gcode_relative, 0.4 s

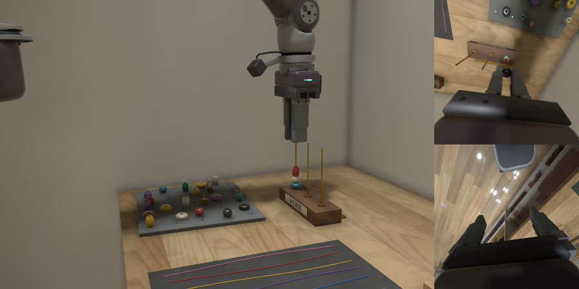R 326 -126 221, 0 0 -100, 0 100 0, 94. L 344 613 137, -1 0 -100, -70 71 0, 21. Base. Camera 590 -124 291, -49 85 -21, 87 49 -4

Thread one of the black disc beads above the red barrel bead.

T2 G91 G1 X0.2 Y0.3 Z-24.5 A0.0 B0.0 C0.0 S0.5
